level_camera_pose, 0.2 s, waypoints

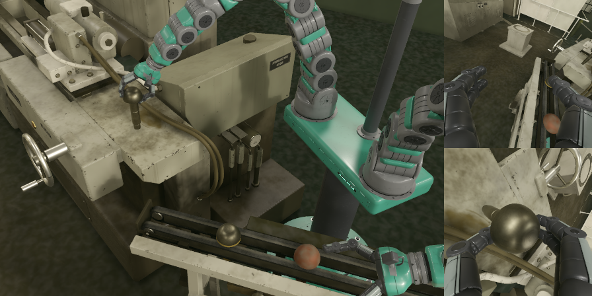R -313 918 1262, -59 80 -10, -79 -60 -13, 51, tips 0 -36 144, 12 33 147, -12 31 147. L 238 788 469, -92 37 11, 4 -18 98, 99, tips 0 59 146, 12 -58 147, -12 -58 147. Camera 1066, 1 68 73, 100 -1 0
R422730565441580490421440487051t500500500i500500500m500500500 L559697367408537511504482598099t500500500i500500500m500500500

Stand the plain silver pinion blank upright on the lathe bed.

R422730565441580490421440487036t500517497i500486497m500486497 L559697367408537511504482598100t500501500m500500501
